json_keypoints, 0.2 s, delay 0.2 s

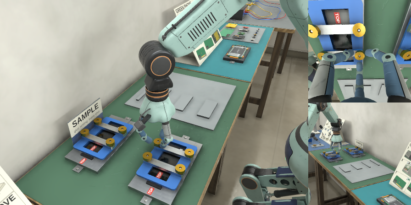R 395 323 59, 0 0 -100, 86 -52 0, 33, tips 0 -25 147, 21 12 147, -22 12 146. Base. Camera 137 805 554, 40 -73 -56, -88 -47 -2
{"arm": {"points": [395.0, 323.9, 178.9, 372.2, 337.2, 58.8, 417.9, 309.6, 59.0], "thumb": [0.0, -24.7, 146.6], "index": [21.5, 12.2, 146.6], "middle": [-21.5, 12.2, 146.1]}, "base": [0.0, 0.0, 0.000]}

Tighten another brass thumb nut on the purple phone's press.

{"arm": {"points": [384.6, 330.4, 192.9, 359.1, 320.9, 73.0, 409.6, 339.4, 72.8], "index": [20.9, 12.5, 146.6], "middle": [-21.7, 12.1, 146.1]}, "base": [-0.1, -0.1, 0.000]}
